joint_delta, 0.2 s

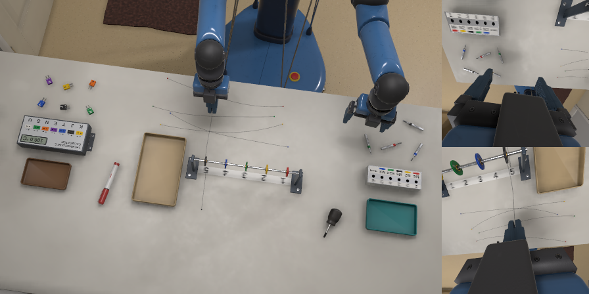R joints -12 18 85 2 -89 6, 586 -95 932, 23 9 -97, 13 -99 -6, 3. L joints 15 20 91 0 -111 -15, 534 335 975, 0 0 -100, 0 -100 0, 94. Torso joints 783. Camera 1125 58 2278, -30 -7 -95, -26 97 1

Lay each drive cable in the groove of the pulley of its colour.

R494525393485558504502
